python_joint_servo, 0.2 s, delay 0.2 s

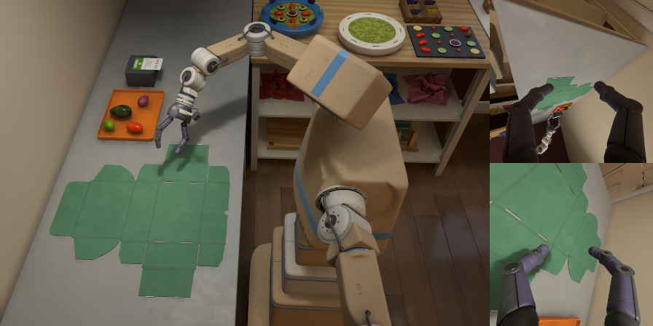R joints 88 47 -91 89 -36 18 97, 528 -153 132, 31 74 -60, 60 33 73, 64, tips 0 -45 146, 0 36 146. L joints 47 102 -46 95 -53 36 -59, 371 516 162, 50 -45 -74, 85 43 31, 66, tips 0 45 147, 0 -37 146. Torso joints 438. Base. Camera 225 843 1219, 3 -65 -76, -100 -5 0
right.servo_j([1.538, 0.825, -1.585, 1.551, -0.634, 0.320, 1.689])
right.gripper.move(0.064)
right.move_thumb(0.000, -0.045, 0.146)
right.move_index(0.000, 0.036, 0.146)
left.servo_j([0.823, 1.782, -0.802, 1.659, -0.926, 0.627, -1.023])
left.gripper.move(0.066)
left.move_thumb(0.000, 0.045, 0.147)
left.move_index(0.000, -0.037, 0.146)
torso.move(0.438)
base.move(0.000, 0.000, 0.000)

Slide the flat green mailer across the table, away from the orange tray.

right.servo_j([1.391, 0.914, -1.521, 1.590, -0.485, -0.041, 1.850])
right.gripper.move(0.060)
right.move_index(0.000, 0.044, 0.147)
left.servo_j([0.926, 1.622, -1.023, 1.613, -0.669, 0.579, -0.241])
left.gripper.move(0.072)
left.move_thumb(0.000, 0.045, 0.146)
left.move_index(0.000, -0.044, 0.147)
base.move(0.000, 0.000, 0.001)
